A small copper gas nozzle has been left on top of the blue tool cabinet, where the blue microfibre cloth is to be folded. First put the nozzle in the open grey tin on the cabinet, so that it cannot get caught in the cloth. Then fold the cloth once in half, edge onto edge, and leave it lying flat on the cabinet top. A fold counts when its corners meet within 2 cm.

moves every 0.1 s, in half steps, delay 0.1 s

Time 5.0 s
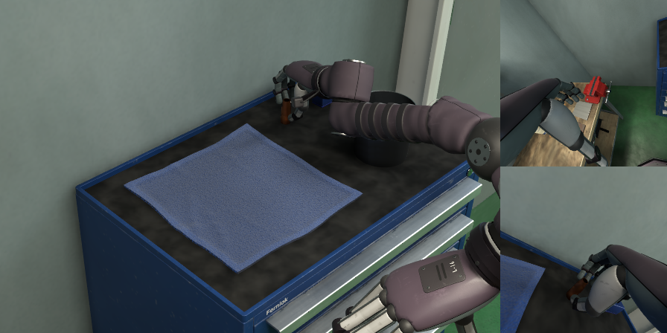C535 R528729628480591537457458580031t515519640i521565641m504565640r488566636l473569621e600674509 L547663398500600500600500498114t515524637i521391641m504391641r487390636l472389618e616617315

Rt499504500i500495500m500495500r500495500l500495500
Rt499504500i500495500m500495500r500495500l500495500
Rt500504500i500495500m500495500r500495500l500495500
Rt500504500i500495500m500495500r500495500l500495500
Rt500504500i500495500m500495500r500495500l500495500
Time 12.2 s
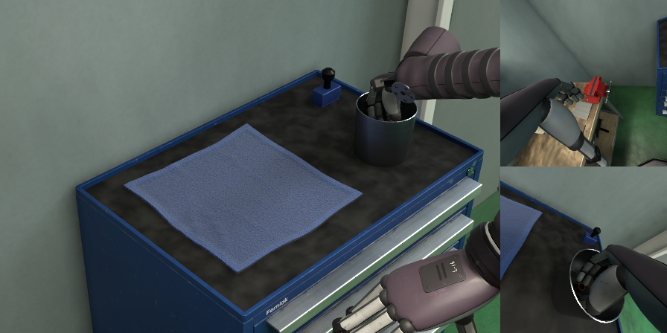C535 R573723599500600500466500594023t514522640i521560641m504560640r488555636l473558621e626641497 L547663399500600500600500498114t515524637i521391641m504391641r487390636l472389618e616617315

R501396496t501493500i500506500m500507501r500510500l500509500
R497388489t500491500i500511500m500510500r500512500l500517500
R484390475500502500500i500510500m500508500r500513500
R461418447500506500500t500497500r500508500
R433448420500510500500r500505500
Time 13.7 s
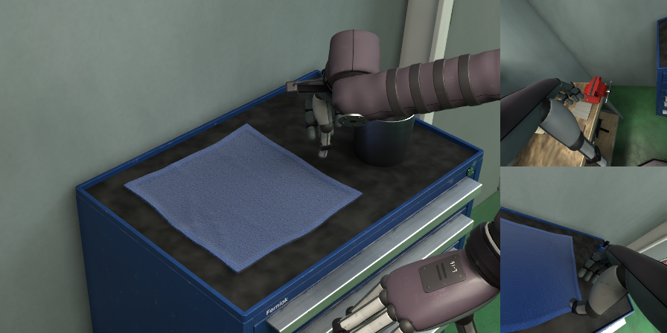C535 R536704556500600500486500599044t515512640i521571641m504572640r487572636l473575621e620629481 L547663398500600500600500498114t515524637i521391641m504391641r487390636l472389618e616617316

R409526390499514502500
R410526393498514499500
R410526393498514499500
R412524393500514500500
R420520402500514500500e431538509
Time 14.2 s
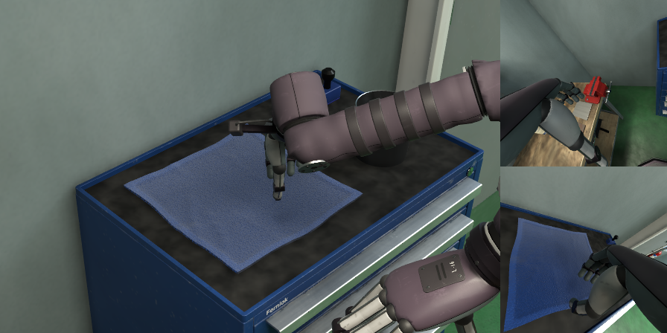C535 R516710534500600499496501600044t515512640i521571641m504572640r487572636l473575621e610633483 L547663399500600500600500498114t515524637i521391641m504391641r487390636l472389618e616617316

R433518416500512500500
R449514438
R463510454500506500500
R481504472
R492500485
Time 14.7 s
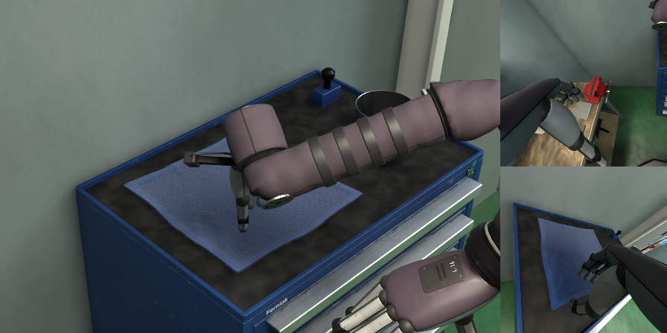C535 R504714519500600500503500600044t515512640i521571641m504572640r487572636l473575621e598640484 L547663398500600500600500498114t515524637i521391641m504391641r487390636l472389618e616617316

hold
hold
R501514498
R501534498
R501560498
R501574498
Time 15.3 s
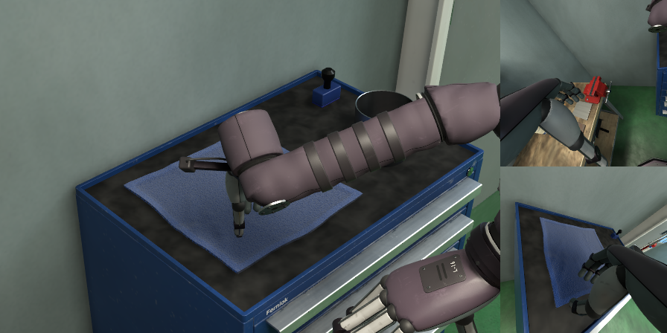C535 R503716518500600500504500600044t515512640i521571641m504572640r487572636l473575621e596641484 L547663398500600500600500498114t515524637i521391641m504391641r487390636l472389618e616617315

R499576498498500501500
R501568498
R501554498e489522516
R503542497
R503530497
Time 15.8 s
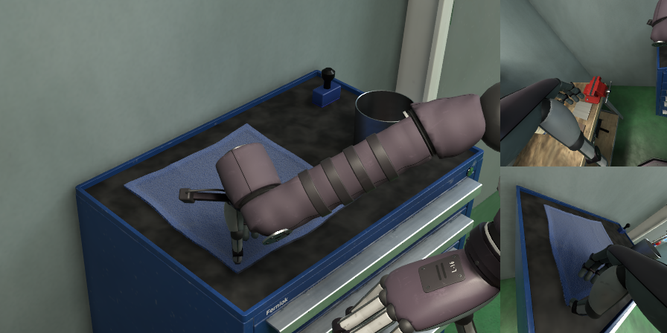C535 R503731518500600498504502600044t515512640i521571641m504572640r487572636l473575621e593645486 L547663399500600500600500498114t515524637i521391641m504391641r487390636l472389618e616617315

R502520499
R501510498
hold
hold
hold
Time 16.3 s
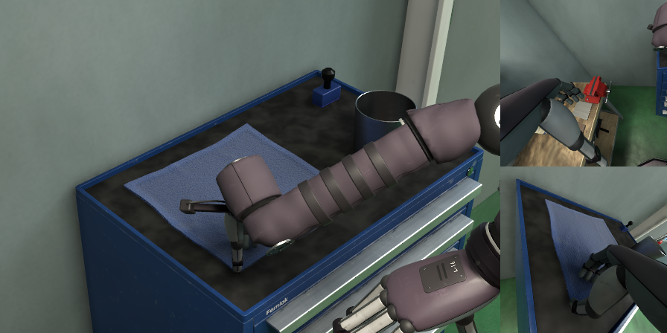C535 R503735518499600499504501600044t515512640i521571640m504571640r487572636l473575621e592647488 L547663398500600500600500498114t515524637i521391641m504391641r487390636l472389618e616617315

Ri500501500
hold
R502504499t500505500i500496500m500496500r500495500l500495500
hold
Rt500505500m500496501r500495500l500495500
R503504497t500504500i500496501m500496501r500495500l500495500
Rt500504500m500496500r500495500l500495500
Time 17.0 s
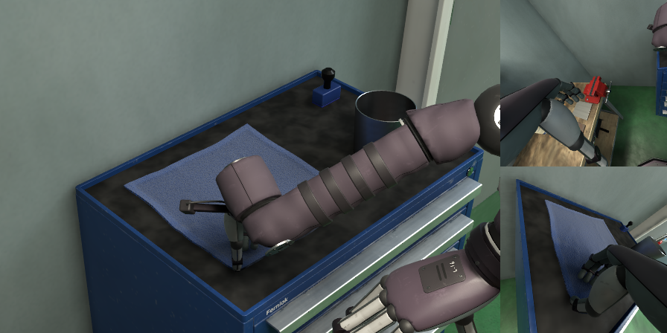C535 R502735519499600499504501600035t515517640i521567640m504567640r487567636l473569621e592647488 L547663398500600500600500498114t515524637i521391641m504391641r487390636l472389618e616617316

R503506497t500504500i500495500m500495500r500495500l500495500
Rt500504500i500494500m500495500r500495500l500495500
Rt500504500m500495500r500495500l500494500
Rt500504500i500495500m500496500r500495500l500494500
Rt500505500i500495500m500496500r500495500l500494500
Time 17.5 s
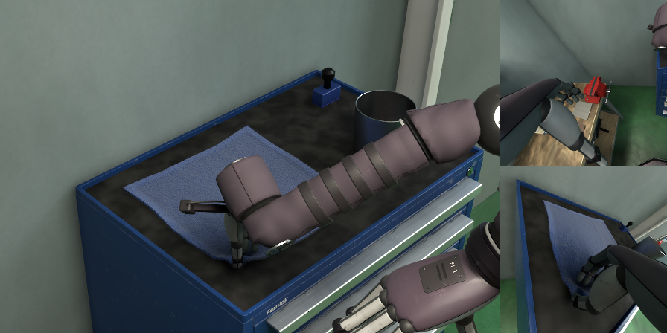C535 R502735519499600499504501600022t515522640i521560640m504559640r487558636l473560621e592647488 L547663398500600500600500498114t515524637i521391641m504391641r487390636l472389618e616617316

Rt500505500i500495500m500496500r500495500l500494500
R503504497t500505500i500496501m500496501r500494500l500494500
Rt500505500i500496501m500496501r500494500l500494500
R503506497t500505500i500495500m500496500r500494500l500494500
Rt500505500i500494500m500495500r500494500l500494500
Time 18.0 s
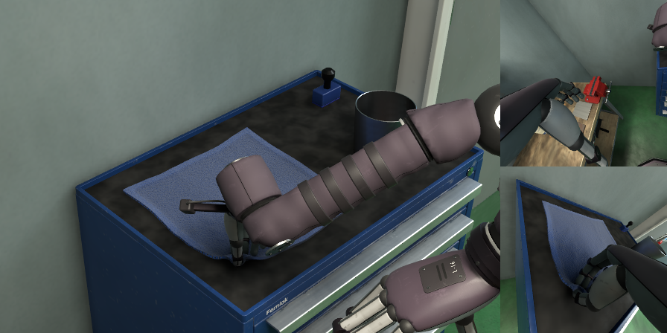C535 R502735519499600499504501600009t515529640i521552641m504553641r487549636l473550621e592647488 L547663398500600500600500498114t515524637i521391641m504391641r487390636l472389618e616617316

Rt500506500i500494500m500495500r500494500
Rt500507500i500497500m500495501
R503506497t500503499i500500499m500495500
R503506497m500494500
Rt500508498i500496499m500498499
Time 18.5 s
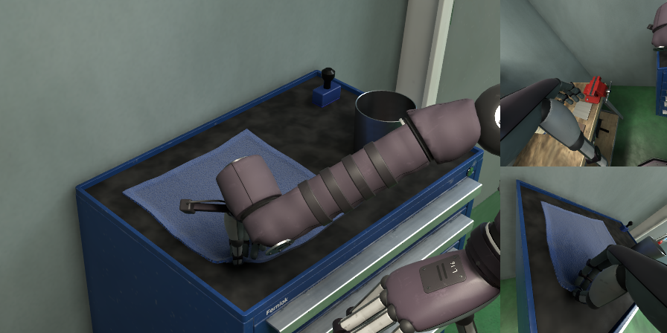C535 R502735518499600499504501600003t515531641i521549641m504547641r487542636l473545621e592647488 L547663398500600500600500498114t515524637i521391641m504391641r487390636l472389618e616617315

R503504497t501515496i499493498m500498498
Rt502520494i499490496m501497497
Rt502521494
hold
Rm500495498
Ri498490496
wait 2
R503484505501492498500
R501462513502484499500
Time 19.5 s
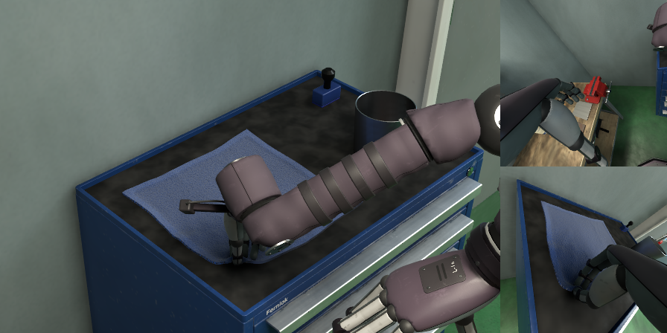C535 R502735518499600499503501600001t515533640i521549641m504548641r487542636l473545621e592647488 L547663398500600500600500498114t515524637i521391641m504391641r487390636l472389618e616617316

R499428525502472499500
R495400532502464501500
R492388541502460501500
R487388546502458501500
R482394555502456501500m500494497e526490505
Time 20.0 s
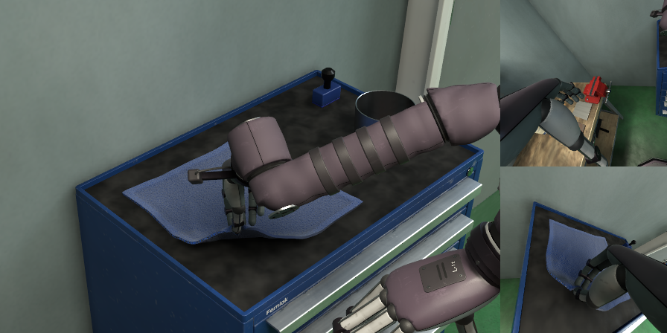C535 R501719524500600500482500598000t515533640i521549641m504548641r487542636l473545621e598642486 L547663398500600500600500498114t515524637i521391641m504391641r487390636l472389618e616617315

R475400557500454500500i499489495
R471410564500454500500
R469422566500456500500
R470434562501460502500
R474444555501466502500
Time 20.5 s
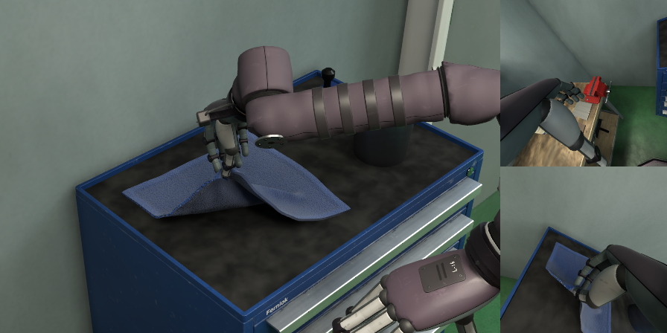C535 R495701537501600500452500588000t516533640i522549641m503547641r487542636l473545621e600642488 L547663399500600500600500498114t515524637i521391641m504391641r487390636l472389618e616617315

R480458542502474501500
R485470529500480500500
R492482514
R498490506
hold
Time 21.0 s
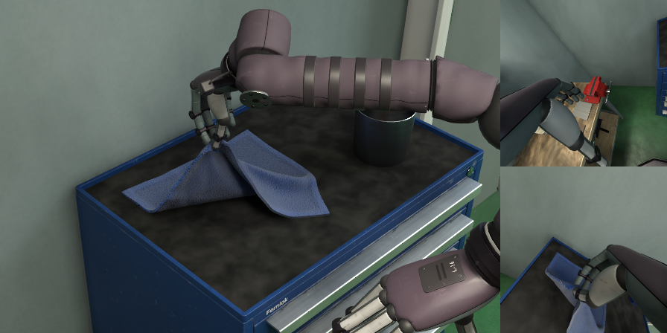C535 R491694545501600500439500579000t516533640i522549642m503547641r487542636l473545621e596647491 L547663399500600500600500498114t515524637i521391641m504391641r487390636l472389618e616617315

hold
hold
R487506509503494503500
R469516520505486506500
R446534536506476508500
R430546547509470511500i498488495
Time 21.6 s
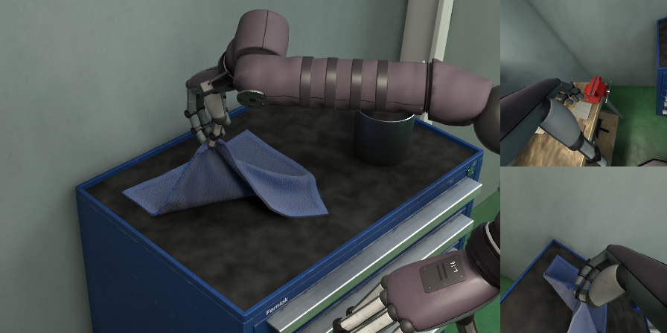C535 R488695547499600501435498576000t516533640i522549642m503547641r487542636l473545621e595649491 L547663398500600500600500498114t515524637i521391641m504391641r487390636l472389618e616617315

R425562545513464512500
R428574540515460513500e460584524
R435584531516460515500e471582529
R442592527518460516500
R449594519518462516500
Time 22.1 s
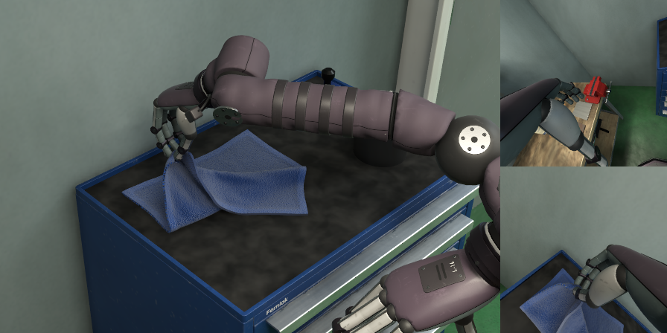C535 R474708555491599508420488558000t517534640i522550642m503547641r487542636l473545621e585665496 L547663398500600500600500498114t515524637i521391641m504391641r487390636l472389618e616617315

R457590511517466513500
R467578505514472510500
R475566501512476508500
R482552499509482507500
R488538499507488504500
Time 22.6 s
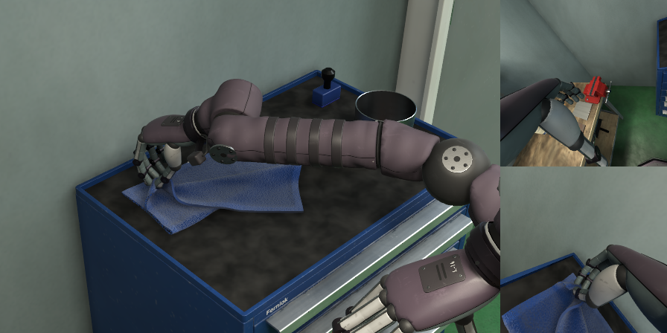C535 R464727559480597516410475535000t517534640i522550642m503546641r487542636l473545621e582677499 L547663398500600500600500498114t515524637i521391641m504391641r487390636l472389618e616617315

R494520498503492503500
hold
hold
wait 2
R501498498t499516494i498489495m501497498r500502500l500501500
Rt498505497i499498497m501504499r499509500l499507500
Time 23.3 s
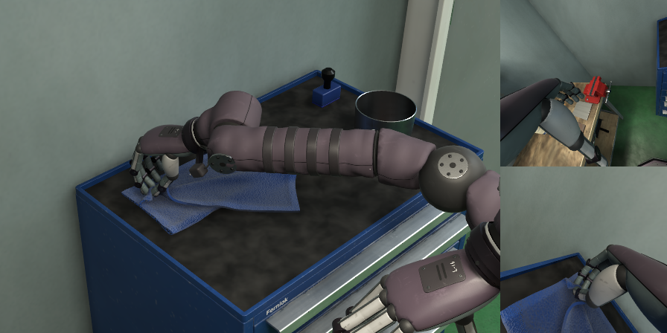C535 R462731559477596516408473530000t517534640i522550642m503546641r487542636l473545621e582681500 L547663398500600500600500498114t515524637i521391641m504391641r487390636l472389618e616617315

R499498498t498493499i499508498m500512500r499517501l500515500
R496496499t498488500i499511499m500514500r500512499
R496496499t499487500i499510500m500512500r501510499l501508499
R496496501501500502500t499493500i500505500m500505500l500506500
R496498501503500503500t500498500i500501500m500501500
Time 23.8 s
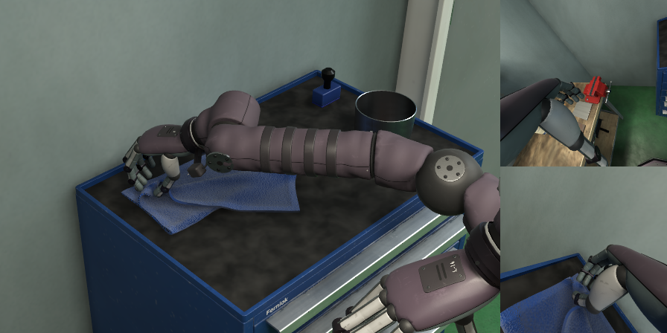C535 R462731559477596516408473530022t515524639i521561640m504561640r487558636l473560621e580682499 L547663398500600500600500498114t515524637i521391641m504391641r487390636l472389618e616617315

R496496501505500506500t500501500i500499500
R494496498m500499500
R494494498503500505500
R494484500505500506500
R494472500504500507500
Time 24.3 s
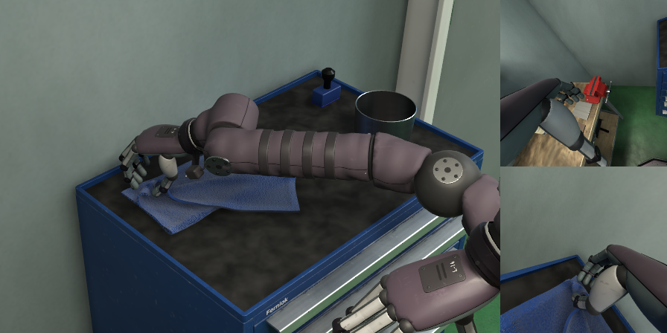C535 R460731560475595518409470529024t515522639i521561640m504562640r488562636l473564621e580683499 L547663399500600500600500498114t515524637i521391641m504391641r487390636l472389618e616617315

R494456500506500508500
R496444499504502507500t500493500i500507500m500507500r500507500l500507500
R514428496500502500500t500490500i500510500m500510500r500510500l500510500
R537414494494506492500r500509500
R571428493486510483500e541442510
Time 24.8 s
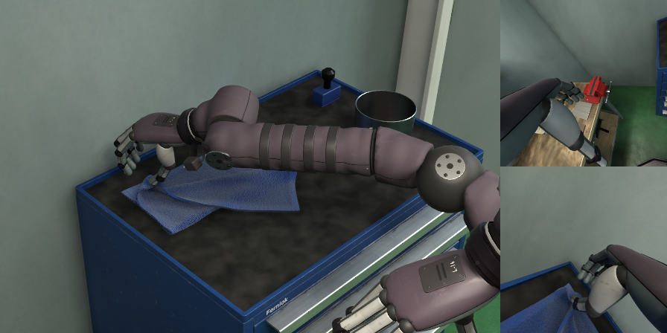C535 R458723561471593521411466529036t515517639i521567640m504568640r488568636l473571621e581679499 L547663399500600500600500498114t515524637i521391641m504391641r487390636l472389618e616617315

R600452493483516480500e565430521
R618480494481520480500e589422524
R624490494484522485500e597414518
R627496493485524485500e596416507
R627496493487524488500
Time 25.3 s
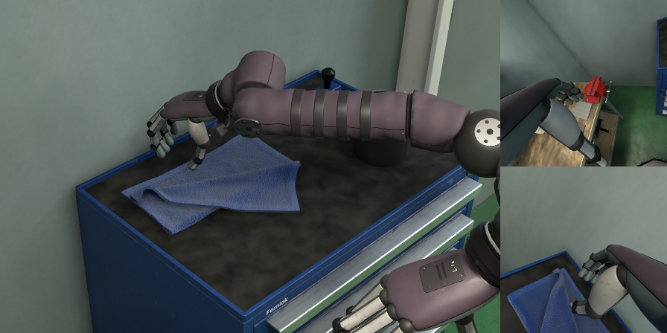C535 R478714559484598513411480542044t515513639i521571640m504571640r487572636l473574621e595664502 L547663399500600500600500498114t515524637i521391641m504391641r487390636l472389618e616617315

R629498493487522488500
R626496495487522488500
R626496495487522488500
R623496494489522488500
R614496495489520488500
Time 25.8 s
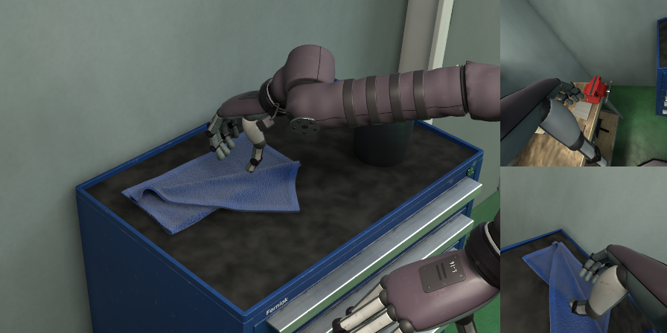C535 R504714558493600506418491557044t515513639i521571640m504571640r487572636l473574621e612647499 L547663398500600500600500498114t515524637i521391641m504391641r487390636l472389618e616617315

R597496495490518491500e545458473
R574498496492514491500
R553498497495510494500
R532498497
hold
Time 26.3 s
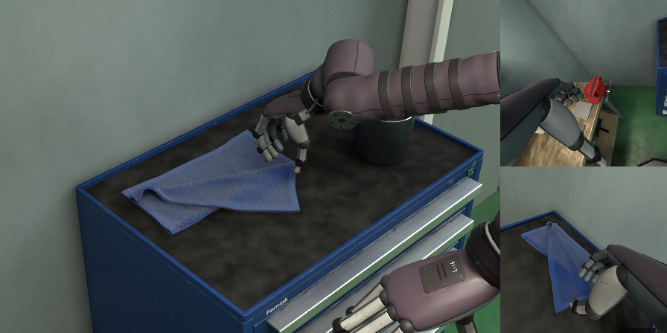C535 R523714557500600500425500567044t515513639i521571640m504571640r487572636l473574621e621638493 L547663398500600500600500498114t515524637i521391641m504391641r487390636l472389618e616617315

hold
hold
hold
R501512498
R499532498498498499500
R499558498498496499500
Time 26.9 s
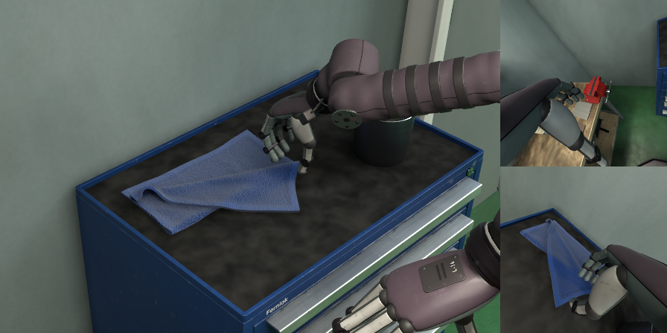C535 R525714557501600500426500567044t515513639i521571640m504571640r487572636l473574621e622637492 L547663398500600500600500498114t515524637i521391641m504391641r487390636l472389618e616617315

R497574497498494499500
R501578498
R501570496
R501556496e495520517
R501540496
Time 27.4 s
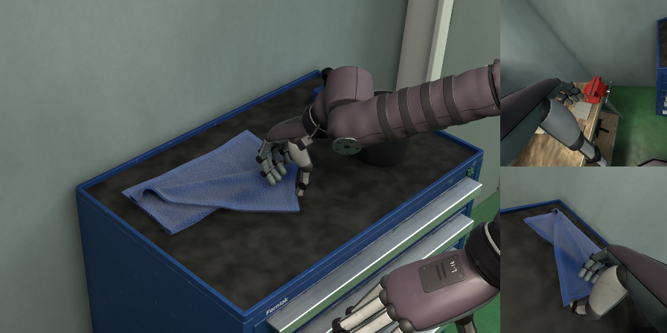C535 R524728557501600499424502565044t515513639i521571640m504571640r487572636l473574621e620641496 L547663399500600500600500498114t515524637i521391641m504391641r487390636l472389618e616617315

R502530499
R502520499
hold
hold
R502500499
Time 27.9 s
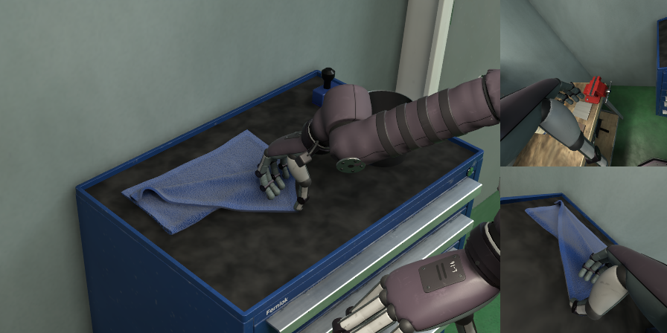C535 R524735557501600499424502565044t515513639i521571640m504571640r487572636l473574621e619644498 L547663398500600500600500498114t515524637i521391641m504391641r487390636l472389618e616617315

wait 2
Rm500500501
R502502499i500501501
R501504498t500506500i500496500m500496500r500495500l500495500
R498504501t500505500m500495500
R497504503t500505500i500495500m500495500r500495500l500495500
R497504503t500504500i500496500m500495500r500496500l500495500
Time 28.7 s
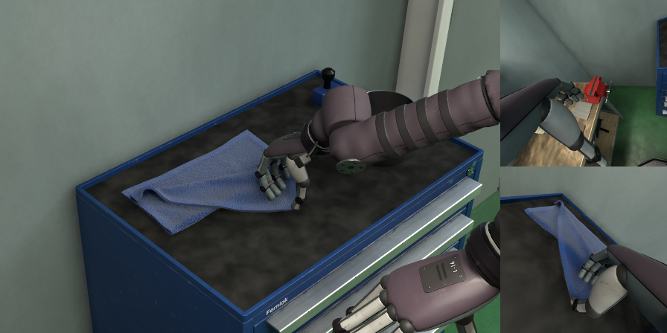C535 R523735558501600499424501565035t515517639i521567640m504567640r488568636l473570621e619644498 L547663398500600500600500498114t515524637i521391641m504391641r487390636l472389618e616617315

R497506503i500496500m500496500r500496500l500494500
R495506503t500503500i500496500m500496500r500496500l500494500
R494506505t500504501i500497501m500496501r500496500l500494500
R494504505t500504500i500497501m500496501r500496500l500494500
R494506505t500505500i500497501m500496501r500496500l500494500
